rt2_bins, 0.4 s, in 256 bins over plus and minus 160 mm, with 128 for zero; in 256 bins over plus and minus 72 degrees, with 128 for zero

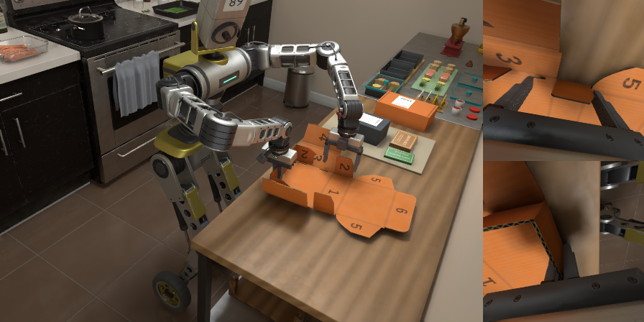R 364 -43 870, 2 15 -99, -100 -4 -3, 4. L 515 131 902, 2 0 -100, 100 8 2, 99. Base. Camera 844 -1085 1684, -43 71 -56, 83 56 7

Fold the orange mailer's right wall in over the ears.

0 128 128 128 128 128 128 254 104 126 148 128 128 127 33 128 128 128
